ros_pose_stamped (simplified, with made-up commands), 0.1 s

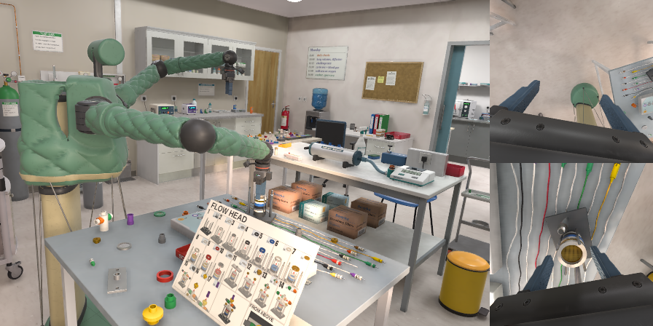R 798 -258 117, 0 0 -100, 51 86 0, 68. L 743 432 547, 0 0 -100, 0 -100 0, 110. Base. Camera 377 -1776 642, 21 95 -23, 98 -21 5
right_pose: {position: {x: 0.7980, y: -0.2580, z: 0.1169}, orientation: {x: -0.267, y: -0.964, z: 0.001, w: 0.000}}
right_gripper: {position: 0.0679}
left_pose: {position: {x: 0.7429, y: 0.4323, z: 0.5469}, orientation: {x: 1.000, y: 0.000, z: -0.001, w: 0.000}}
left_gripper: {position: 0.1100}
base: {forward: 0.0000, left: 0.0000, turn_left: 0.000}

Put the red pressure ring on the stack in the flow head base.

right_pose: {position: {x: 0.7969, y: -0.2586, z: 0.1501}, orientation: {x: -0.256, y: -0.967, z: 0.001, w: 0.000}}
left_pose: {position: {x: 0.7428, y: 0.4323, z: 0.5470}, orientation: {x: 1.000, y: 0.000, z: -0.001, w: 0.000}}
